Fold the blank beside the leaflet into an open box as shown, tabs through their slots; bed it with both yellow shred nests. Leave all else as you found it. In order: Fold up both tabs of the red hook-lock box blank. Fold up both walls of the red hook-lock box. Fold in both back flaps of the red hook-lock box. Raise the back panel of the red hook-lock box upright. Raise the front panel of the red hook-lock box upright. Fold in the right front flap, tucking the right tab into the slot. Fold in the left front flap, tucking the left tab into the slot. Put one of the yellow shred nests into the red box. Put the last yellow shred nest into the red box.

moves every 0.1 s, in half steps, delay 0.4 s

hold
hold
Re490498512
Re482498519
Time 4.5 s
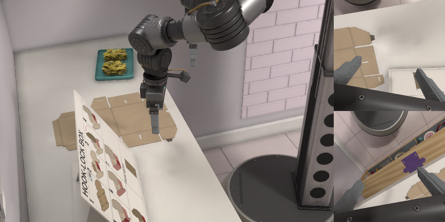C535 R518715644500600500490500401110e580677688 L485715549500600500490500400110e526620512

Re479498521
Re480496517
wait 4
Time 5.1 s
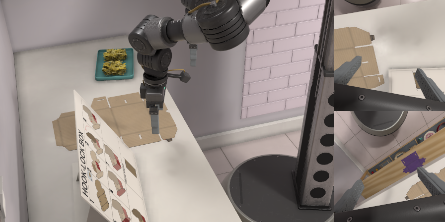C535 R518715644500600500490500401110e576677692 L485715549500600500490500400110e526620512

B502500505
B508500516
B515500532
L499502498 B522501547
B527501558
R497500495 L499502496 B530502565
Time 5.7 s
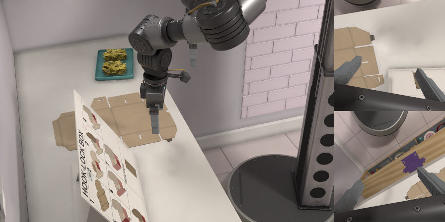C535 R517714643500600500491500400110e573677692 L486714547500600500491500400110e527620511

L501500498 B532502569
B532502568
R502500501 B529502562
B525502555
B520501542
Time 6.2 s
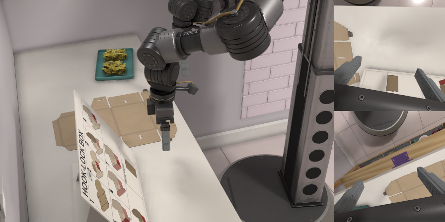C535 R504715623500600500511500401110e547677681 L493715523500600500512500401110e543620494

L501498502 B514501527
L499498504 B506500512
R500498506 L498498506
hold
hold
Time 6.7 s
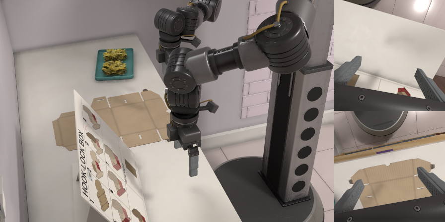C535 R496715600500600500531500405110e528677668 L505715500500600500532500405110e558620484

hold
hold
R498500499
R489494495498494506500
R472484483495484515500
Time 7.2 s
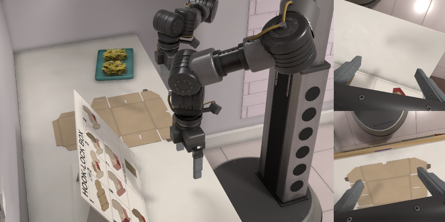C535 R495714600500600500532500405110e527677668 L506714500500600500533500405110e558620484

R454472467493472529500
R436458449490458541500
R427442432487446548500
R426424415486432559500
R437412404486422565500
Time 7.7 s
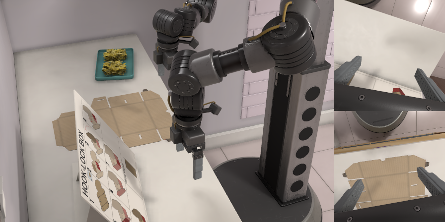C535 R491712597492600498539501408110e523675668 L506715500500600500533500405110e558620484

R457404395490408568500
R485410397496398568500e403444508
R517426409502392568500e396430512
R543450434510386562500e395420516
R559484470523384555500e402414518
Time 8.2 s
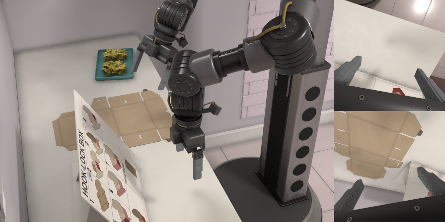C535 R474694577454584471579523443110e503667667 L506715499500600500533500405110e558620484

R564520515535384550500e408406522
R556550563546390541500e413396526
R534570609557400532500e421392526
R506574650566410524500e429386526
R479566678570424517500e441390528
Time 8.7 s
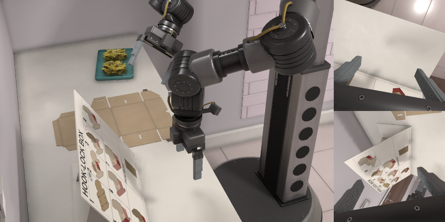C535 R482682560463564432566569529110e476645671 L506715499500600500533500405110e558620484

R459548697572438511500e452392527
R449526702571452507500e463400524
R445506694568466504500e473410521
R450488671558476501500e482426518
R456480643550484501500e485436514
